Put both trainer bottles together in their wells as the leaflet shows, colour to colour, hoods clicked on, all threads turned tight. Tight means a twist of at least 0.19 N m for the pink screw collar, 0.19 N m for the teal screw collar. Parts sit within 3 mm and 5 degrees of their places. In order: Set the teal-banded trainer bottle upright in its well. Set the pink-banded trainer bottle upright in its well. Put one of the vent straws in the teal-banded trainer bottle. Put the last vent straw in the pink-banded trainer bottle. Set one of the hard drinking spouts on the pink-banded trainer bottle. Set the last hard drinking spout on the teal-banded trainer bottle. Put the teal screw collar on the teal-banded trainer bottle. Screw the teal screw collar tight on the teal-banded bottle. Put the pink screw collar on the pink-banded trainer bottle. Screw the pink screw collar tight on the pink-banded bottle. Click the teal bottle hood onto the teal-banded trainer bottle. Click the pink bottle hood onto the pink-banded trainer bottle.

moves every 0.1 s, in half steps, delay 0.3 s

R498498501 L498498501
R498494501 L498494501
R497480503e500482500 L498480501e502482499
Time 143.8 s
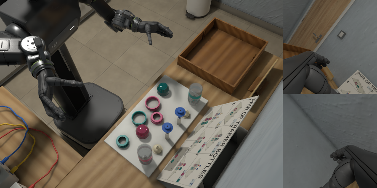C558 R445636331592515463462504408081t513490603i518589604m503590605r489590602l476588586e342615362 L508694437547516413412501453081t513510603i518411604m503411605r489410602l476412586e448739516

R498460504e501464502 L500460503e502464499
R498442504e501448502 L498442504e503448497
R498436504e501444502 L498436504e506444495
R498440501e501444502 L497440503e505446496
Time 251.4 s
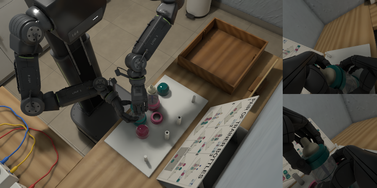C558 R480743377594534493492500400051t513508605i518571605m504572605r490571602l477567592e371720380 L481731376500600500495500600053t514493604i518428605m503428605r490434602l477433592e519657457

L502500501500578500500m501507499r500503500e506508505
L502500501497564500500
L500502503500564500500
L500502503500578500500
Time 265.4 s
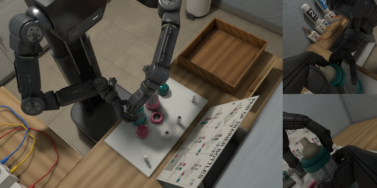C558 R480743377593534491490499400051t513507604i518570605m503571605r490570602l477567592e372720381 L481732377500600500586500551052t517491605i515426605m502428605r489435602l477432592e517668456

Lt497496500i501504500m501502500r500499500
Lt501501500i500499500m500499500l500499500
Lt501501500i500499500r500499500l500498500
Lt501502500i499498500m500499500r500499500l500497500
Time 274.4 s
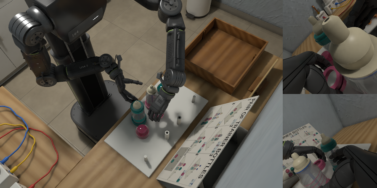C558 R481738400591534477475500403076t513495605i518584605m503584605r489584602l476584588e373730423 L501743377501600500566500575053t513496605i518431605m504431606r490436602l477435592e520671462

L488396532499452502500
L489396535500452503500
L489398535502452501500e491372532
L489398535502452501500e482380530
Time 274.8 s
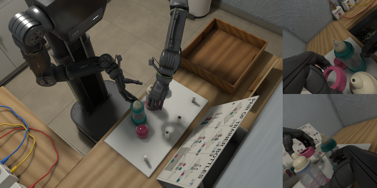C558 R481738400591534477475500403076t513495605i518584605m503584605r489584602l476584588e373730423 L500724382501600500543500590053t513496605i518431605m504431606r490436602l477434592e525651469

L489398535502452501500e477390533
L489398535502452501500e477406539
L489400535502452501500e476418540
L488406532500452500500e476430537
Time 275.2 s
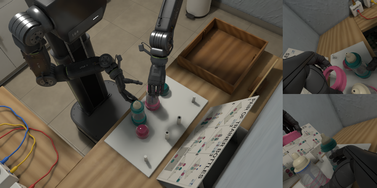C558 R481738400591534477475500403076t513495605i518584605m503584605r489584602l476584588e373730423 L499707388500600500517500599053t513496605i518431605m504431606r490436602l477434592e523630475

L489430528500452500500e478446526
L490466523500452500500t502481498i499511499m500507498e482464508
L494520516502452501500e492494482
L495568509502452501500e503522460
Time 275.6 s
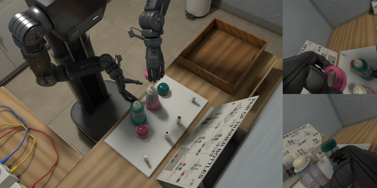C558 R481738400591534477475500403076t513495605i518584605m503584605r489584602l476584588e373731423 L497691393500600500488500599053t513496605i518431605m504431606r490436602l477434592e519617481

L497602503500454500500e509552440
L497614503500458500500e510570433
L496604502498466499500e510568443
L496584502500474500500e508558457
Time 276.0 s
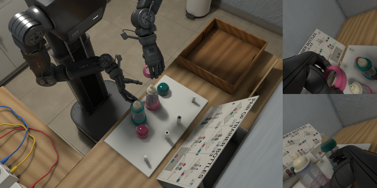C558 R481738400591534476475500403076t513495605i518584605m503584605r489584602l476584588e374731423 L497699395500600501461499592052t514496604i518430605m503431605r490436602l477434592e519619476

L496552502e503540471
Le503520487
hold
hold
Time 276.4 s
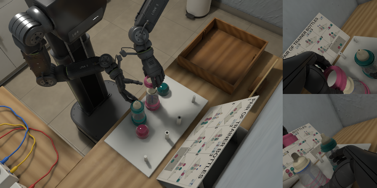C558 R481738400591534476475500403076t513495605i518584605m503584605r489584602l476584588e373731423 L496714395500600500446500584052t514496604i518430605m503431605r490436602l477434592e520629468

L499498502
R500500500
R513504498
R526508494 Lt500481499
R543514490
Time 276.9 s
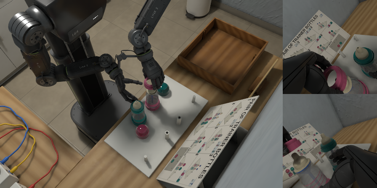C558 R481738400591534476475500403076t513495605i518584605m503584605r489584602l476584588e373730423 L496715395500600500446500584052t514496604i518430605m503431605r490436602l477434592e520630467

R551518486
R553520487
R547518488e550504488
R538514490
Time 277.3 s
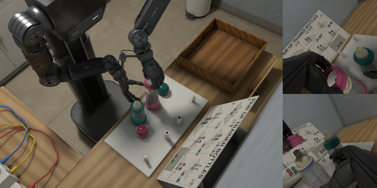C558 R489740398591534476475500403076t513495605i518584605m503584605r489584602l476584588e380731423 L496715395500600500446500584053t514496605i518431605m503431605r490436602l477434592e520630467

R526510494
R514504496
R506500500
hold
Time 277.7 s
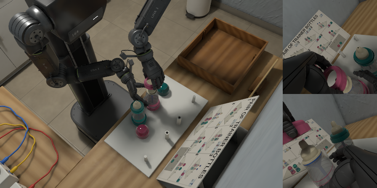C558 R495743396591534476475500403076t513495605i518584605m503584605r489584602l476584588e387732421 L496715395500600500446499584053t514496605i518431605m503431605r490436602l477434592e520630467

Rt500502500i500497500m500496500r500498500l501498501
Rt500504500i500495500m500494500r500496500l501496502 Lt499481498m500506499
Rt500504500i500495500
Rt500504500i500495500m500494501r500496500l500496502
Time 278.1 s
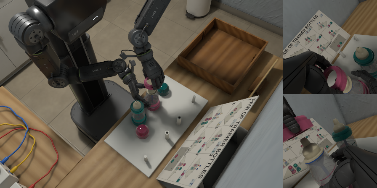C558 R496743396591534476475500403075t513496605i518583605m503583605r489583602l476583588e388731421 L496715396500600500446500584053t514496605i518431605m503431605r490436602l477434592e520630467

Rt500504500i500495500m500495500r500496500l500496502
Rt500504500i500495500m500495500r500496500l500496502
Rt500504500i500495500m500495500r500496500l500496501
Rt500504500i500495500m500495500r500496500l500495501
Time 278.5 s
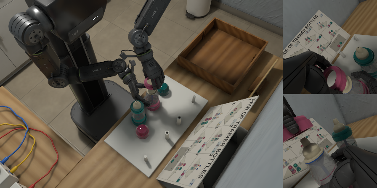C558 R496743396591534476475500403061t513502605i518576605m503575605r489578602l477577591e388731421 L496715396500600500446499584053t512496604i518431605m503431605r490436602l477434592e520630467

Rt500504500i500495500m500495500r500496500l500496500
Rt500499500i500495500m500501500r500495500l499499499
Rt501514500i500493500m500496500r500493500l499498499
Rt502531496i499486499m500492499
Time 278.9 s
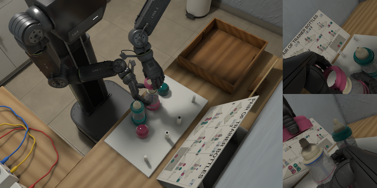C558 R496743396591534476475500403055t513504605i518571605m503572605r490573602l478570593e388731421 L496715395500600500446499584053t512496604i518431605m503431605r490436602l477434592e520630467

Rt503544489i499479497m500488498
Ri499478496r500494499
Rt503541487i500476495m501486497l500499499
Rt502541488
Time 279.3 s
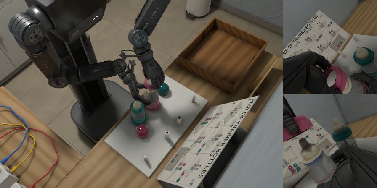C558 R496743396591534476475500403051t513507605i517571605m503571605r489570603l477567592e388731421 L496715395500600500446499584053t512496604i518431605m503431605r490436602l477434592e520630467

Lt501481499
Rr501494499
hold
L500502500
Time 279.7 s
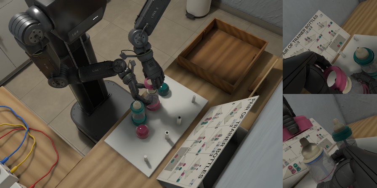C558 R496743396591534476475500403051t513507605i518570605m503571605r489569602l477566591e388731421 L496715395500600500446499584053t513496604i518430605m503431605r490436602l477434592e520630467

L501506498
L501516498
L501528498
L500542500
L498552499e503538481
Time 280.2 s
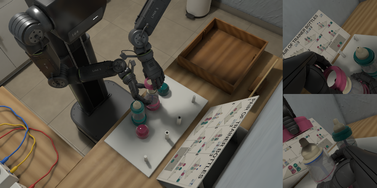C558 R496743396591534476475500403051t513507605i518570605m504571605r490569602l477566591e388731421 L497716395500600500446500584053t513496604i518431605m503431605r490436602l477434592e521631467

L497554500
L497548500e506546490
L499538502e511546502
L499528502e510544503
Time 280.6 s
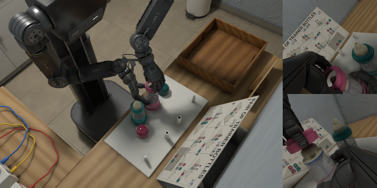C558 R496743396591534476475500403051t513507605i518570605m504571605r490569602l477566591e388731421 L497723395500600501446499584053t513496604i518431605m503431605r490436602l477434592e521636465

L499518502t502481499i499511499
hold
hold
hold
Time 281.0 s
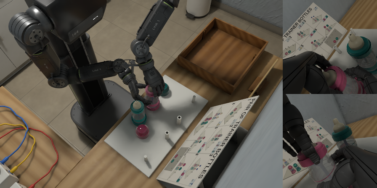C558 R496743396591534476475500403051t513507605i518570605m503571605r490569602l477566591e388731421 L497730395500600501446499584053t512496604i518431605m503431605r490436602l477434592e523643465

hold
Le506520508
Le518554526
Le524586539
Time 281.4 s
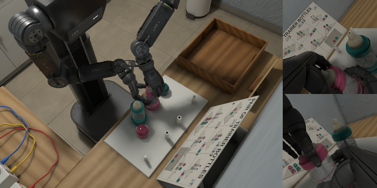C558 R496743396591534477475500403051t513507605i518570605m503571605r490569602l477566591e388731421 L497730395500600500446500584053t513496604i517431605m503431605r490436602l477434592e523644465

L499502502e522606548
Rt501541488 Le513610546
Le503614542
Le494610537
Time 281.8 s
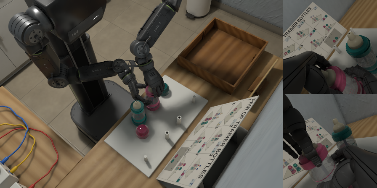C558 R496743396591534477475500403051t513507605i518570605m503571605r490569602l477566591e388732421 L497730395500600500446500584053t512496604i517431605m503431605r490436602l477434592e526655470

Le494580529
hold
hold
hold
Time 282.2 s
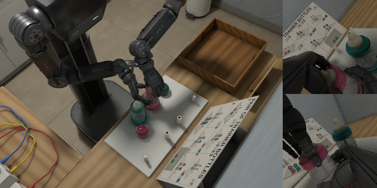C558 R496743396591534477475500403051t513507605i518570605m503571605r490569602l477566591e388732421 L497730395500600501446499584053t512496604i517431605m503431605r490436602l477434592e526672477

L497502500500518500500
L497502500500542500500
L496504502500572500500
L496504505500596500500
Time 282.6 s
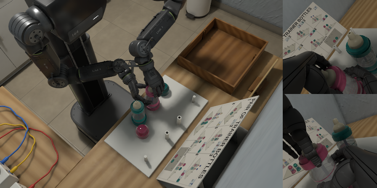C558 R496743396591534477475500403051t513507605i518570605m503571605r489569602l477566591e388732421 L497730395500600500447500585053t513496604i517431605m503431605r490436602l477434592e526674478

L496504505502612501500e516444524
L496504505502618501500
L497504503500616500500
L499504502499612502500r500503499
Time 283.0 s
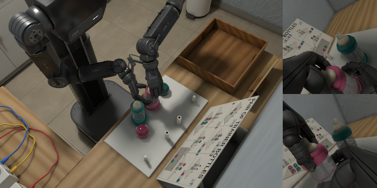C558 R496743396591534476475500403051t513507605i518570605m503571605r489569602l477566591e388732421 L496730395500600501494499600052t514496605i517431605m503431605r490436602l477434592e529668483

L500504500499612502500
L499502502500616503500
L497502503500620503500
L496502505500618503500t498482498i500512499m501506500r500501500e470536430
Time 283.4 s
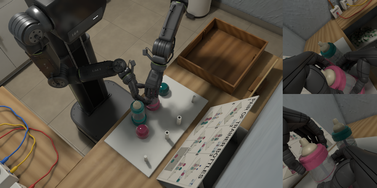C558 R496743396591534476475500403051t513507605i518570605m503571605r489569602l477566591e388731421 L497730395501600501557498582052t515495605i517430605m503431605r489437602l477434592e529663481

L497502503500602503500
L497502503500580503500t498485499i500509499m501505500e474502435
L497502503500548500500t500494500i500504500m500502500r500501500
L499500502500520500500t501500500i500499500m500500499r500500499
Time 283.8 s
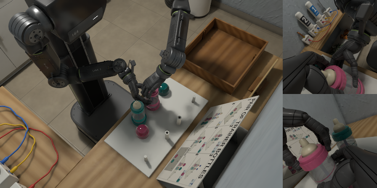C558 R496743396591534476475500403051t513507605i518570605m503571605r489569602l477566591e388731421 L496730396500600500596500529052t514495604i517430605m503431605r489437602l477434592e525669471

L499500502501500498500t501501500i500499500m500499499r500499500l500498500
L499500502500490500500t501501500i500498500m500498500r500498500l500497500
L497498500500478500500t500502500i500497500m500497500r500497500l500497500
L497496500500464500500t500505500i500494500m500494500r500493500l500494500
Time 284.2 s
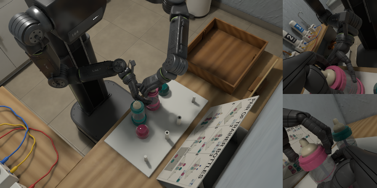C558 R496743396591534477475500403051t513507605i518570605m503571605r490569602l477566591e388732421 L496730396500600500600500510055t515497604i517429605m503430605r489437601l477434592e523669467

L497496500500438500500t499507500i500491500m500491500r500485500l500487498e520486544
L499498502498412499500t498504500m500492500r500486500l500488497
L499498502498394499500t498501500r500489500
L500498500498388499500e521446547
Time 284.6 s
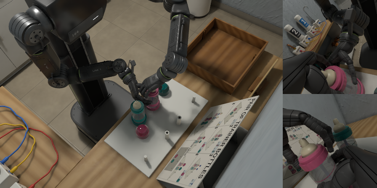C558 R496743396591534477475500403051t513507605i518570605m504571605r490569602l477566591e388732421 L496730396500600500596500529066t515502604i517423605m503424605r489429602l476426592e525668471

L498498499498390499500
Re503500500 L494498500499396502500e508448518
L493498502497396503500e504498520
L494496500497392503500
